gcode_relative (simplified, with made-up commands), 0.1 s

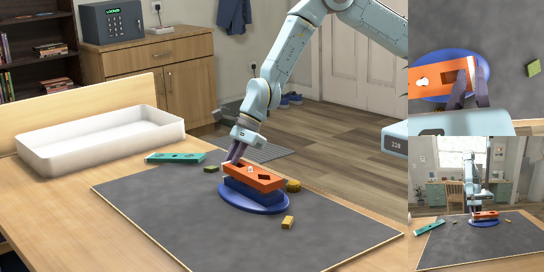R 704 -171 887, 62 -2 -79, -3 -100 0, 16. Camera 1510 968 1437, -51 -80 -33, -82 56 -8

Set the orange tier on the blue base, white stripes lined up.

G91 G1 X0.4 Y0.4 Z-5.4 A0.0 B0.0 C0.0 S0.0
